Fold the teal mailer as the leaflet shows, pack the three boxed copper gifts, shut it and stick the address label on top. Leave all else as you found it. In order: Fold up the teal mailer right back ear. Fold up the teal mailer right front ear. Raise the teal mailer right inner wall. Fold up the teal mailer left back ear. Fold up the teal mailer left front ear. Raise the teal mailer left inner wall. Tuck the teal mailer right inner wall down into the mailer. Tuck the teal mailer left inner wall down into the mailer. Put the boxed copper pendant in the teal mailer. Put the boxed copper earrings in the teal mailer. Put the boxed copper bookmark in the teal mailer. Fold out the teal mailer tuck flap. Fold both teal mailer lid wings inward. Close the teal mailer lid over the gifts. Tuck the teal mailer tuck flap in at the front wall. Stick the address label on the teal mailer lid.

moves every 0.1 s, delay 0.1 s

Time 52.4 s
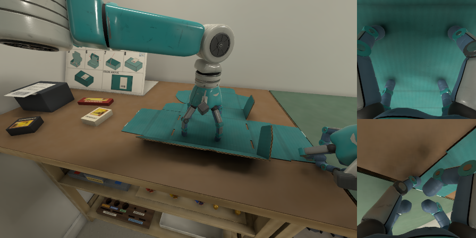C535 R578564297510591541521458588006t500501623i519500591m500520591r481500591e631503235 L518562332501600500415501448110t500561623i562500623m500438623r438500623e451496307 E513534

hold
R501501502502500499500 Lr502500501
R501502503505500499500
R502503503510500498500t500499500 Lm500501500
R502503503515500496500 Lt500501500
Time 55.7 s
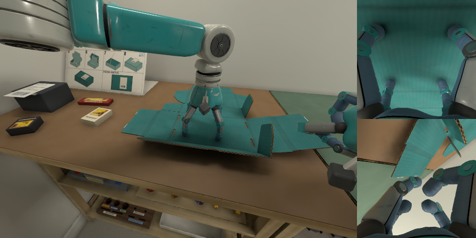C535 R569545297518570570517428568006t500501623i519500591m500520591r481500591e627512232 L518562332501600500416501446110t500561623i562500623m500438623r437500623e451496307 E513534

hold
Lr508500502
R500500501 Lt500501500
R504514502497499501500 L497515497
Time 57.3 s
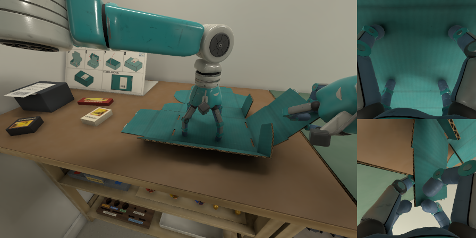C535 R564541309514579560517439577008t500498624i519500591m500520591r481500591e621507247 L518562332501600500416501446110t500562623i563500623m500438623r438500623e451497307 E513534

R460483509e469501533 Lm500502500r510500502
R458489510t500505498e464504531
R459497510e464505526 Li496500501
R472501507t500503498 Lt500501501m500502501
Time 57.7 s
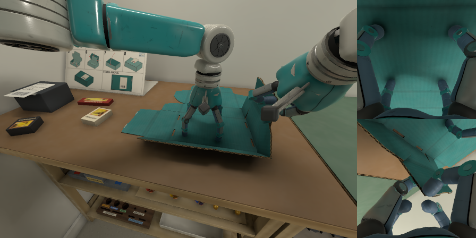C535 R544537313514579560517439577006t500500624i521500592m500520591r481500591e606509260 L518563332501600500416501446111t500562623i563500623m500438623r438500623e451497307 E513534

R489499503 Lr510500503
R497497495i498500499 Li496500502
R497496486
R496496478i498500499 Li495500502r510500502
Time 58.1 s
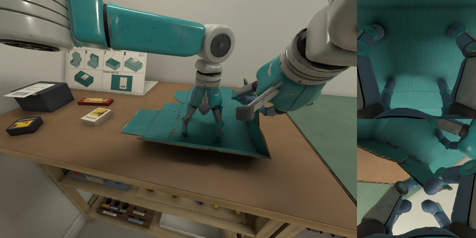C535 R542536310514579560517438577004t500503622i520500591m500520591r481500591e604509261 L518563332501600501416501447110t500562624i563500623m500438623r438500623e451496307 E513534

R495495476t500499500
R497496483
Rt500498501
hold
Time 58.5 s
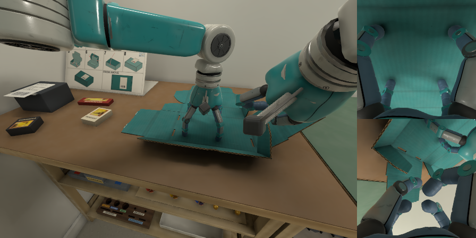C535 R541535303514579560517438577005t500502622i519500591m500520591r481500591e603511261 L518563332501600501415501447110t500562624i563500623m500438623r438500623e451496307 E513534

Rt500498501
R500500501 Li494500502
Lt500500499
Lm500503501r509500502
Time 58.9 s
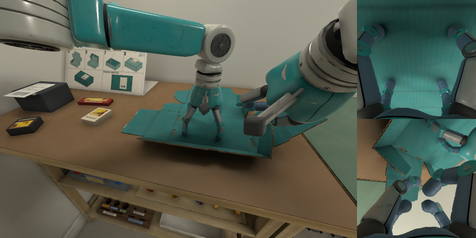C535 R541535303514579560517439577007t500500623i519500591m500520591r481500591e603511261 L518563332501600501415501447110t500562624i563500623m500438623r438500623e451496307 E513534

R499498501 L497505497t500492499i489500500m500510500r511500500
R498497501 L498491498499501502500t500488500i487500500m500512500r512500500
R496499507498495500500 L491472505499501501500m500512500
R492504516495486499500 L481455514500504498500t500493501i488500500m500512500r511500500
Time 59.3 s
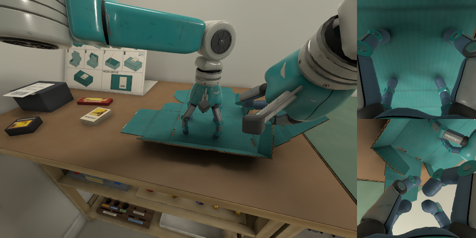C535 R540535304512580559515440578007t500500623i519500591m500520591r481500591e602510261 L516557332500600500415500447090t500552623i552500623m500448623r448500623e449494308 E513534

R490508522493481499500 L471461521501511495500t500496500i488500500m500512500r511500500
R489509524492480499500e504487505 L465480528501518492500t500496500i488500500m500512500r512500500
R490511524492479499500e502488506 L464493530501522489500t500495500i488500500m500512500r512500500
R491513525493479499500e499491506 L464497530501523488500t500493500i488500500m500512500r512500500
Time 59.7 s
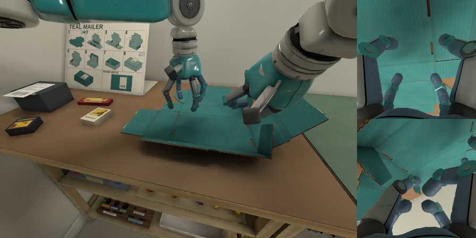C535 R535540314497586550488449586007t500500623i519500591m500520591r481500591e604505263 L502546344512599500406511469072t500547623i539500623m500461623r461500623e432489311 E513534

R492516525493480499500 L465499530501524489500t500490500i488500500m500512500r512500500
R492518525492480499500 L466499530502524489500t500488500i495500500m500505500r506500500
R493520525492480499500 L466499530502524488500t500488500i495500500m500505500r506500500
R493520526493479499500 L465499530502524488500t500494500i499500500m500502500r502500500
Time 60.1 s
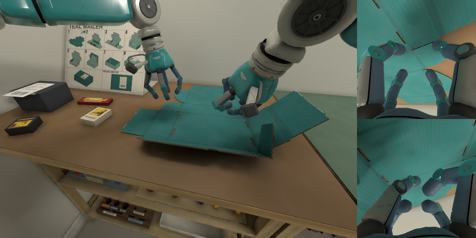C535 R531549327483592535458461582007t500500623i519500591m500520591r481500591e600503267 L485546360530595494405530508047t500532623i529500623m500471623r471500624e420491310 E513534

R495523519495484499500 L474508522501518492500t500490496i481500493m500519493r519500493
R498528508 L489521508501508497500t500496500i498500500m500502500r501500500
R501527500 L499524500t500492498i491500497m500509497r510500497
R501518498 L500516499t500486496i485500493m500515493r515500493
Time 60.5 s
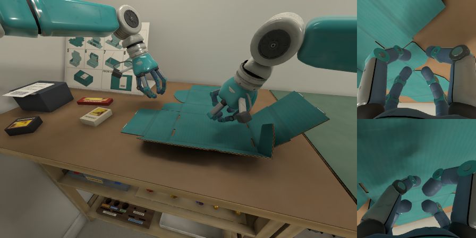C535 R530560331480593530450464579007t500500623i519500591m500520591r481500591e596505267 L481553364534594491408535519033t500526622i521500621m500479621r479500622e421495309 E513534

R500510499 L499508498t500501501i506500502m500494502r494500502
R499504499 L500503498r490500503
hold
hold
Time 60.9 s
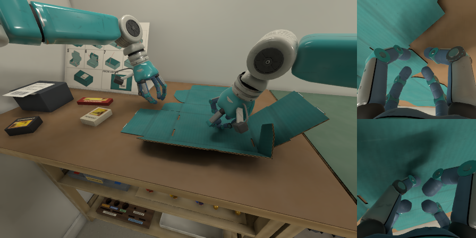C535 R530563330480593530450464579007t500500623i519500591m500520591r481500591e595507267 L481556363534594492408535519036t500526623i524500623m500476623r476500623e422496309 E513534

hold
Li501500500
hold
R500498498
R500497497
hold
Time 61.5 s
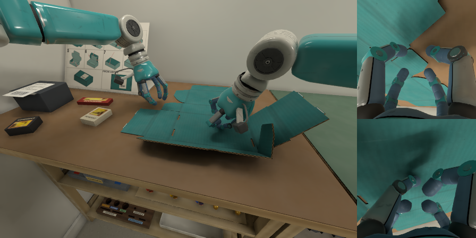C535 R530563330480593530450464579007t500500623i519500591m500520591r481500591e595507267 L481556363534594492408535519040t500527623i527500623m500474623r474500623e422496309 E513534

hold
hold
R500500499
R500503499
R499505499
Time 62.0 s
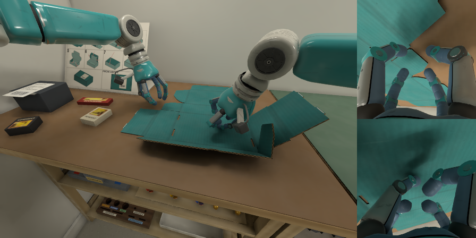C535 R530563330481593530450464579006t500501622i519500591m500520591r481500591e595507267 L481556363534594492408535519040t500527623i527500623m500474623r474500623e422496309 E513534

R499506499
R499507499t500499501
R500508500
R500510500
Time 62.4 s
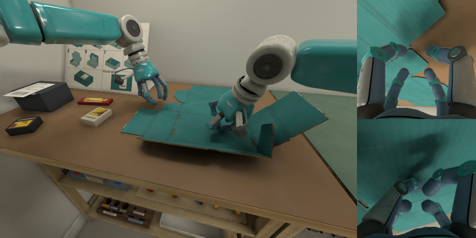C535 R530565330480593530450464579000t500507618i519500591m500520591r481500591e595508267 L481556364534594492408535519040t500527623i527500623m500474623r474500623e422496309 E513534

R500511500t500493505
R500512500
R500512500499500499500t500488509
R500512500t500485510
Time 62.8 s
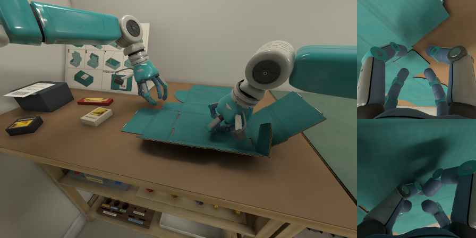C535 R530567330480593531450463578000t500514614i519500591m500520591r481500591e595509266 L481556364534594492408535519040t500527623i527500623m500474623r474500623e422496310 E513534

Rt500482512
Rt500479514
R500510500t500477515
Rt500475515
R500511500t500473516 Lt500498500r500500501
Rt500471516 Lt500490501i496500501m500504501r502500503
Rt500469517 Lt500473499i497500506m500505505r505500505
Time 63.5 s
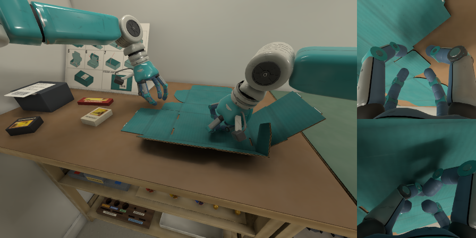C535 R530567330480593532450463578000t500513614i519500591m500520591r481500591e595510266 L481556364534594492408535519039t500526623i527500623m500474623r474500623e422496310 E513534

Rt500467517 Lt500458491i493500507m500507507r508500506
Rt500465517 Lt500460486m500507505
Rt500463517 Lt500473487i493500502r506500502
Rt500461517
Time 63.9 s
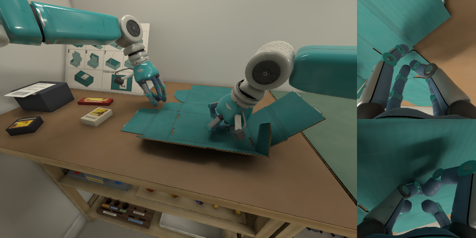C535 R530566331480593532450462578000t500511615i519500591m500520591r481500591e595509266 L481556364534594492408535519000t500484616i522500630m500478631r479500630e422496310 E513534

Rt500459517 Li497500499m500502500r503500500
Rt500458516 Lt500500499i495500495m500511494r505500495
Rt500457515 Lt500506504i495500483m500509483r505500483
Rt500456515 Lt500513507i497500469m500506467r501500469
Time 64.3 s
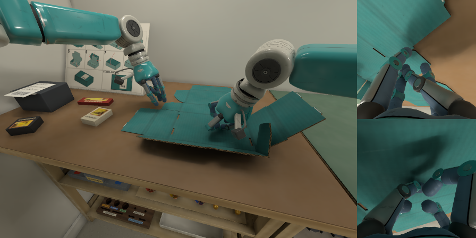C535 R530566331479592533450462578000t500509618i519500591m500520591r481500591e595509267 L481556364534594492408535519000t500482615i513500625m500480628r488500625e422496310 E513534

Rt500457515 Lt500519509i505500469m500504465r494500467
Rt500457515 Lt500515507m500504470r492500479
Rt500457515 Lt500508503m500504481
Lt500504501i504500498m500497495r496500498
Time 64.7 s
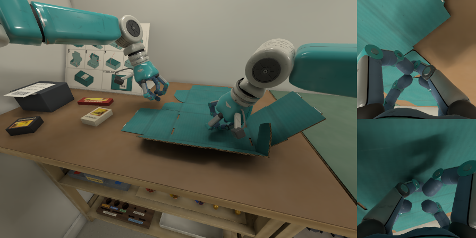C535 R530565331479592533450462578000t500508618i519500591m500520591r481500591e595509267 L481556364534594492408535519001t500497622i516500595m500483595r484500594e422496310 E513534

Li503500497m500498498r497500497
L500501502r498500497
R502520496 L500503502t500501501i501500497
L500504503500500499500
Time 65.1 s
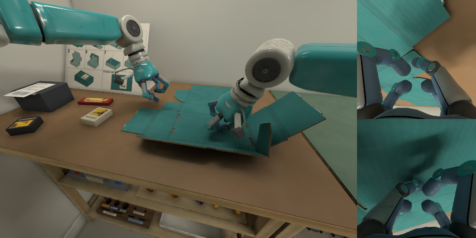C535 R530565331479592533450461578000t500508618i519500591m500520591r481500591e595509267 L481556364534594492408535520006t500500623i519500592m500481591r481500591e422496310 E513534

L500505503
Rt500456515 L500506503
L501506503
L500505503
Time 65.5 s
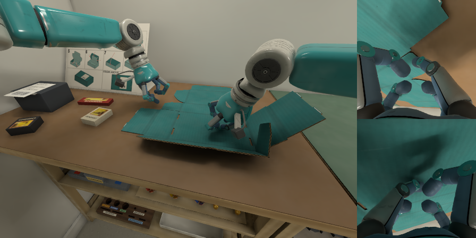C535 R530566331479592533450461578000t500509618i519500591m500520591r481500591e595509267 L481558365535594492409535519006t500500623i519500591m500481591r480500591e424497310 E513534

L500505503500500499500
L500505503
L500505503
L501505502
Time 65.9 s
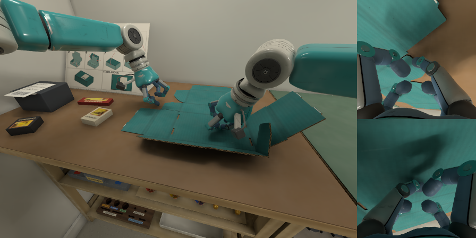C535 R530566331479592533450461578000t500509618i519500591m500520591r481500591e595509267 L481561365535593492409536520006t500500623i519500591m500481591r480500591e425498309 E513534

Rt500456515 L501506502
L500506501
L500506501
L500506501
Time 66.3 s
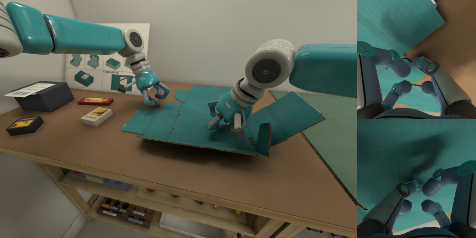C535 R530566331479592533450461578000t500509618i519500591m500520591r481500591e595509267 L481563366535593492409536520005t500499623i519500591m500481591r480500591e426499309 E513534

L500499501
hold
hold
hold
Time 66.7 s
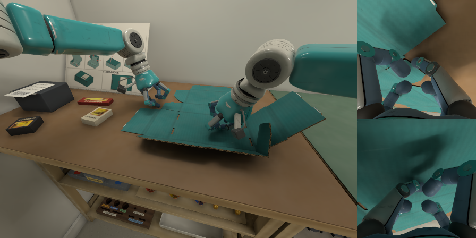C535 R530566331479592533450461578000t500509618i519500591m500520591r481500591e595509267 L481563366535593492409536520006t500500623i519500591m500481591r480500591e426499309 E513534

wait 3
L502500502501500500500
L504499503
L504500502
L505500501
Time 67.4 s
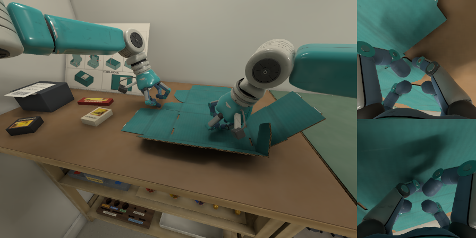C535 R530566331479592533450461578000t500509618i519500591m500520591r481500591e595509267 L482563366535593493409536520006t500500623i519500591m500481591r480500591e427499309 E513534

L505500500
L505500500
L505500500
L505500500
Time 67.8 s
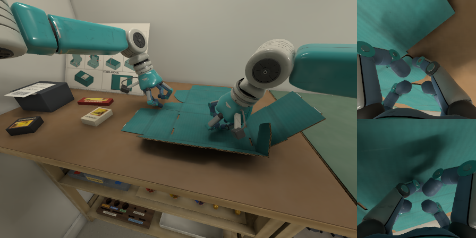C535 R530566331479592533450461578000t500509618i519500591m500520591r481500591e595509267 L484563366535593493409536520006t500501623i519500591m500481591r480500591e428499309 E513534

L506500500
L500501501
Lt500497499
hold
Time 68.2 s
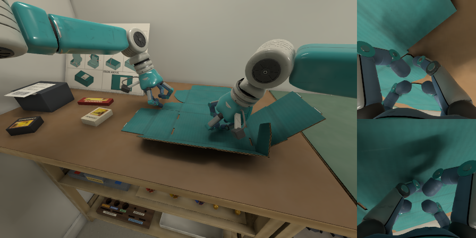C535 R530566331479592533450461578000t500509618i519500591m500520591r481500591e595509267 L484563366535593493409536520006t500500623i519500591m500481591r480500591e428499309 E513534

Lt500498499
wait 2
L504502500499499500500
L507503499
hold
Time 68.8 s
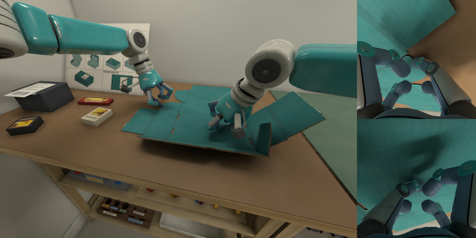C535 R530566331480592533450461578000t500509618i519500591m500520591r481500591e595509267 L484563366535593493408536519006t500500623i519500591m500481591r480500591e429499309 E513534

L507503499t500499499
R502520497 L507500499500500501500
L508496499500500502500
L508490499500501505500
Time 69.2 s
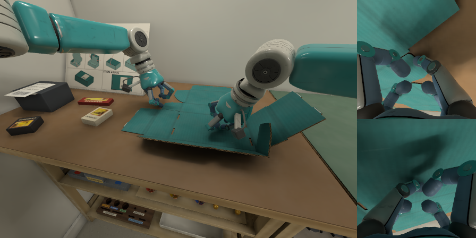C535 R530566331479592533450461578000t500509618i519500591m500520591r481500591e595509267 L485562365533594494408534518010t500504625i519500591m500481591r480500591e429498309 E513534

L510484499501501509500t500495498
L513481498503500512500
L516480498503500513500
L519482497502500514500t500491496
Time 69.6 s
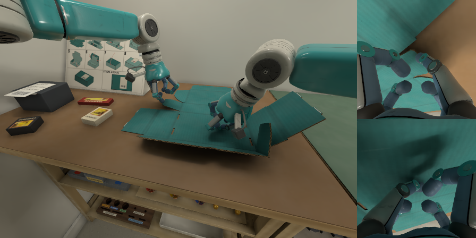C535 R530566331480592533450461578000t500509618i519500591m500520591r481500591e595509267 L488554365517599497403517520014t500508627i519500591m500481591r480500591e434492311 E513534

L521484497502500515500t500490495
L523488497503501514500t500488494
L522491497503501512500t500487493
L517496498502500508500t500486492
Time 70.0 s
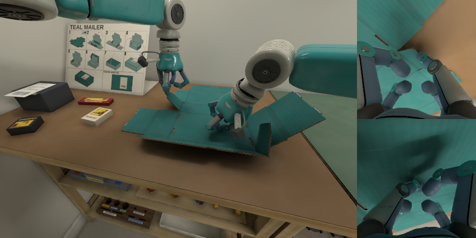C535 R530566332480592533450461578000t500509618i519500591m500520591r481500591e595509267 L495547363495600501402495520013t500507627i519500591m500481591r480500591e449486311 E513534

L508501500500500502500t500487493
L492500503498500493500t500488493
Rt500456515 L476499507496500485500t500492495
L465509509496500482500t500500501
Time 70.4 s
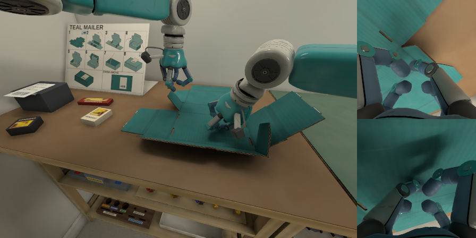C535 R529566331479592533450461578000t500509618i519500591m500520591r481500591e595509267 L492546364503600499402503520000t500492618i519500591m500481591r480500591e442486312 E513534

L464525508496500481500t500506504
L477539506496500481500t500508505
L492542503496500481500
L505527500496500481500
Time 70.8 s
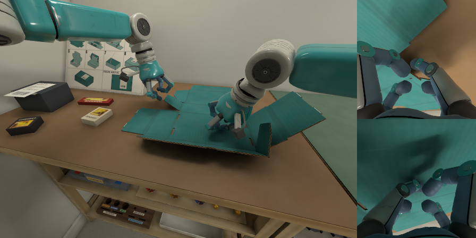C535 R530566331479592533450461578000t500509618i519500591m500520591r481500591e595509267 L483560366531595493407532519004t500499623i519500591m500481591r480500591e428498309 E513534

L512508499496500482500
L518489498497500488500e500500500
L523476497499500494500
L529473496500500499500
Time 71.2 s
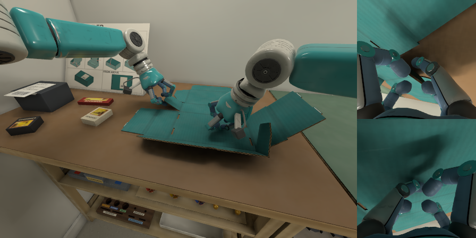C535 R530566331479592533450461578000t500509618i519500591m500520591r481500591e595509267 L490557364548587490415549518006t500500623i519500591m500481591r480500591e427500309 E513534

L536478494500500503500
L541490493501500507500
L542504493502500508500
L536519495502500508500
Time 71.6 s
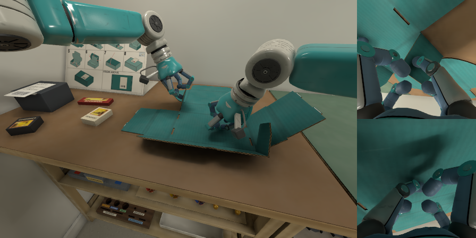C535 R530566331479592533450461578000t500509618i519500591m500520591r481500591e595509267 L509554360540591492411541519007t500501624i519500591m500481591r480500591e440496310 E513534

L526527496501500507500
L514519498
hold
hold
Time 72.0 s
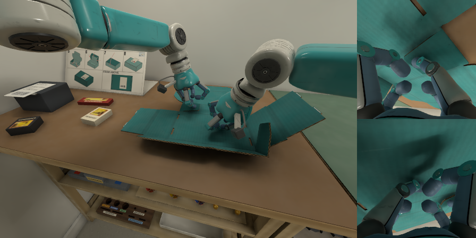C535 R530566331479592533450461578000t500509618i519500591m500520591r481500591e595509267 L514560359535593492409536519005t500500623i519500591m500481591r480500591e453496307 E513534

hold
L500501502
hold
L499489501
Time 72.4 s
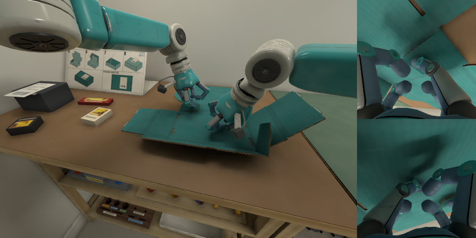C535 R530566331479592533450461578000t500509618i519500591m500520591r481500591e595509267 L514560359535593493409536519005t500499623i519500591m500481591r480500591e453496307 E513534

L496469500
L487460497t500501501e462487513
L475463492
L465472486499499498500
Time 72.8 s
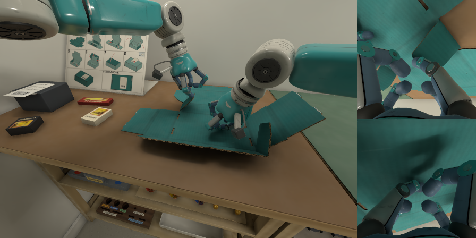C535 R530565331479592533450461578000t500509618i519500591m500520591r481500591e595509267 L508545357535593493409536519006t500500624i519500591m500481591r480500591e437492311 E513534

L461480481499497497500
L461490476499495495500
L462500471499492492500t500500499
L463506468499490491500
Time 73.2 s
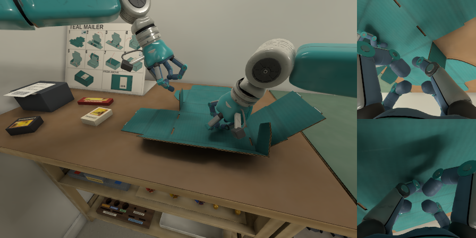C535 R530565331479592533450461578000t500509618i519500591m500520591r481500591e595509267 L491540347543590496411543511006t500500624i519500591m500481591r480500591e409495308 E513534

L463508467499489491500
L465510467499489491500
L467511467499489490500
L472515466499489490500e455504462
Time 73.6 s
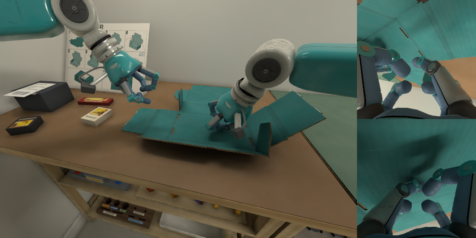C535 R530565331479592533450461578000t500509618i519500591m500520591r481500591e595509267 L475544332555583504417555496006t500500623i519500591m500481591r480500591e384500293 E513534

L480521466500490491500
L490525466500491493500
L496528466500492493500
L507524475500494495500
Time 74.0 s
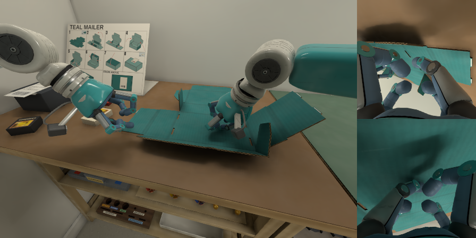C535 R530566331479592533450461578000t500509618i519500591m500520591r481500591e595509267 L470555317564576513426565485006t500500623i519500591m500481591r480500591e372504278 E513534

L521516487500497497500
L524505500500502501500
L514494509499509507500
L508488513498514510500
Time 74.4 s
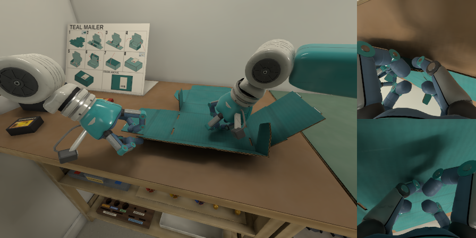C535 R530566331479592533450461578000t500509618i519500591m500520591r481500591e595509267 L477557314563577511424563487006t500500623i519500591m500481591r480500591e377509282 E513534

L508486513498516510500
L511486513499516510500t500499500
L516486512500516511500
L521487509501515510500t500498500
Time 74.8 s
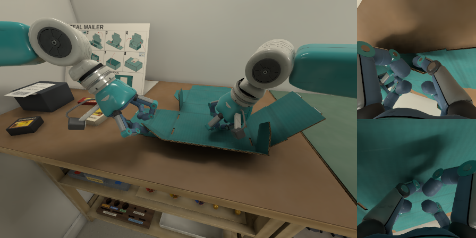C535 R530566331480592533450461578000t500509618i519500591m500520591r481500591e595509267 L482552319550586496414550506007t500502624i519500591m500481591r480500591e388503295 E513534

L526488507501512508500t500497499
L531493503501509506500
L537501497500504503500
L537511489t500498499
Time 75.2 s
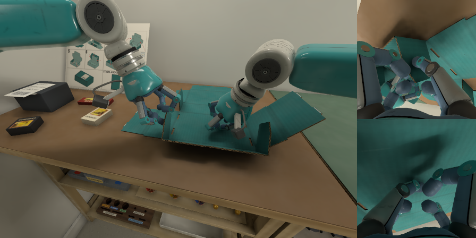C535 R530566331479592533450461578000t500509618i519500591m500520591r481500591e595509267 L497550318541591491411542519006t500500624i519500591m500481591r480500591e404502303 E513534

L531521483t500498499
L520520485
L508510493
L501492505
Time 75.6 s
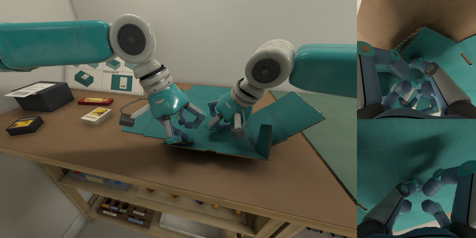C535 R530566331479592533450461578000t500509618i519500591m500520591r481500591e595509267 L504556313541591491411542518004t500498623i519500591m500481591r480500591e411507303 E513534

L499471515500499500500t500501500
L492462517500495500500
L482468511500488500500t500502500
L475478504500483500500t500501501
